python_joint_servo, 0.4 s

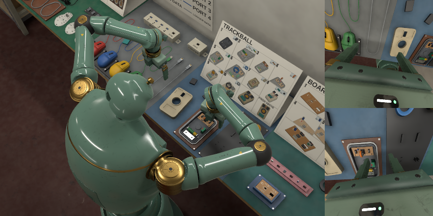R joints 97 32 -92 111 -129 106 36, 453 -102 75, 0 0 -100, 18 -98 0, 54. L joints 119 56 -103 122 131 -104 97, 434 237 154, 0 -1 -100, 0 -100 1, 110. Torso joints 247. Base. Camera -178 -669 1551, 30 45 -84, 74 -67 -9
right.servo_j([1.689, 0.551, -1.604, 1.940, -2.250, 1.844, 0.627])
right.gripper.move(0.054)
left.servo_j([2.077, 0.984, -1.798, 2.134, 2.289, -1.807, 1.691])
left.gripper.move(0.110)
torso.move(0.247)
base.move(0.000, 0.000, 0.000)

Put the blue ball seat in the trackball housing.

right.servo_j([1.758, 0.570, -1.678, 1.616, -2.138, 1.749, -0.002])
